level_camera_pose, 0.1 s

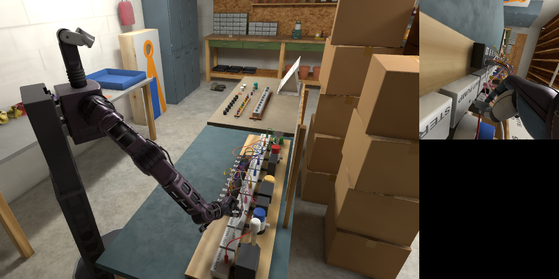R 102 758 734, 83 55 4, -1 -6 100, 3, tips 14 28 105, 13 50 106, 6 38 54, -8 36 48, -19 34 44. Base. Camera 838, -1 50 87, 100 2 0
R526690433583555504499494600003t500500500i500500500m500500500r500500500l500500500 B500500500

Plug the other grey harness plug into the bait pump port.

R526691434583555504499494600000t501509497i501491497
